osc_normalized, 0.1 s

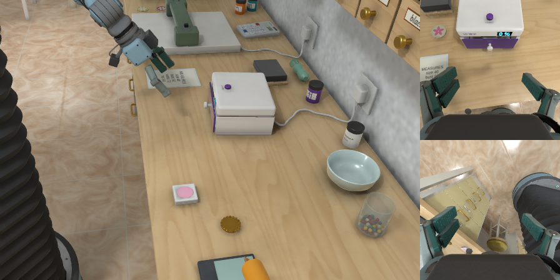R 448 -222 100, 14 25 -96, -97 -17 -19, 120. L 346 448 109, 47 37 -80, 61 -79 0, 120. Camera 926 -293 673, -40 67 -63, 83 55 6

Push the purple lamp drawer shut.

done
